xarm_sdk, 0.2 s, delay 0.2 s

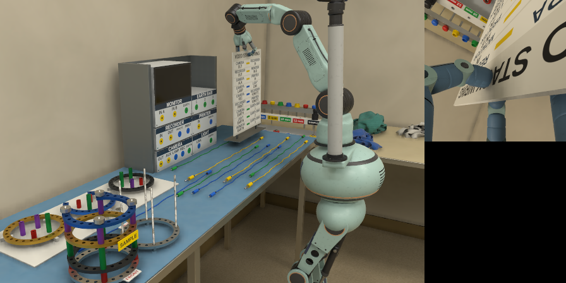R 520 -284 460, -1 -58 -81, 100 0 -2, 0, tips 0 -11 133, 5 5 132, -5 5 132. Base. Camera -363 1648 606, 47 -84 -28, -87 -49 0
arm.set_servo_cartesian([520.3, -283.9, 460.0, -178.9, 35.7, 90.7])
arm.set_gripper_position(3)
arm.move_thumb(0.0, -11.0, 132.6)
arm.move_index(5.4, 4.6, 132.3)
arm.move_middle(-4.9, 4.5, 132.1)
base.move(0.0, 0.0, 0.0)

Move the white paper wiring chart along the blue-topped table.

arm.set_servo_cartesian([520.8, -350.3, 462.2, -178.9, 35.9, 90.8])
arm.set_gripper_position(85)
arm.move_thumb(0.0, 7.3, 117.6)
arm.move_index(-16.2, -9.6, 107.1)
arm.move_middle(16.5, -9.8, 107.0)
base.move(-0.1, 0.0, 0.0)
